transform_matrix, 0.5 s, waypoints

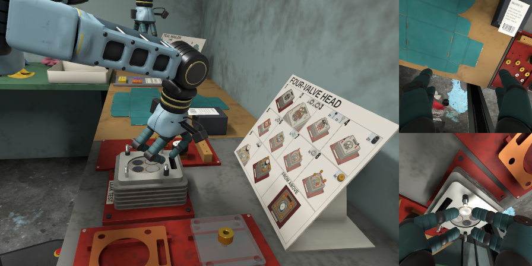R 365 -414 915, -11 25 -96, -92 -39 0, 17, tips 19 -17 109, 19 17 109, -19 16 109, -19 -17 109. L 518 134 1090, 0 0 -100, 0 -100 0, 112, tips 19 66 131, 19 -66 131, -19 -66 131, -19 66 131. Base. Camera 155 -934 1213, 47 80 -38, 87 -48 7
right matrix: 0.374 -0.921 -0.108 0.365 -0.886 -0.389 0.253 -0.414 -0.275 0.001 -0.961 0.915; gripper: 0.017; thumb: 0.019 -0.017 0.109; index: 0.019 0.017 0.109; middle: -0.019 0.016 0.109; ring: -0.019 -0.017 0.109
left matrix: 1.000 0.000 -0.002 0.518 0.000 -1.000 0.001 0.134 -0.002 -0.001 -1.000 1.090; gripper: 0.112; thumb: 0.019 0.066 0.131; index: 0.019 -0.066 0.131; middle: -0.019 -0.066 0.131; ring: -0.019 0.066 0.131
base: 0.000 0.000 0.000

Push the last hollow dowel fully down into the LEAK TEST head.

right matrix: 0.374 -0.921 -0.108 0.364 -0.886 -0.389 0.253 -0.413 -0.275 0.001 -0.962 0.907; thumb: 0.019 -0.016 0.109; index: 0.019 0.016 0.109; middle: -0.019 0.017 0.109
left matrix: 1.000 0.000 -0.003 0.518 0.000 -1.000 0.001 0.134 -0.003 -0.001 -1.000 1.090
